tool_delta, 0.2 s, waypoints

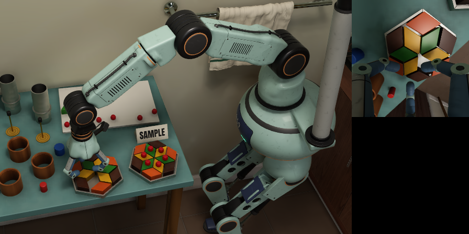R -184 1199 968, 0 100 0, 37 0 -93, 46, tips 0 -31 132, 27 15 132, -27 15 132. Base. Camera 1248, 5 70 71, 100 -8 0

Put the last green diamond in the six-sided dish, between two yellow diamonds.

R503466482500500494501t500500500i500500500m500500500 B500500500
